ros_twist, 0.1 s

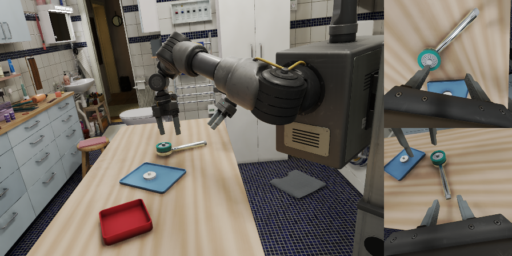R 586 -17 89, 34 62 -71, 89 -46 2, 42. L 633 179 109, -17 3 -98, -97 -18 16, 84. Base. Camera -274 780 506, 74 -58 -34, -65 -76 -10

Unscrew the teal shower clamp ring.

right_twist: {linear: {x: 0.061, y: 0.151, z: -0.075}, angular: {x: -0.45, y: 0.37, z: 0.08}}
right_gripper: {position: 0.042}
left_twist: {linear: {x: 0.104, y: 0.029, z: -0.064}, angular: {x: -0.07, y: -0.49, z: -0.35}}
left_gripper: {position: 0.084}
cmd_vel: {linear: {x: 0.000, y: 0.000}, angular: {z: 0.01}}
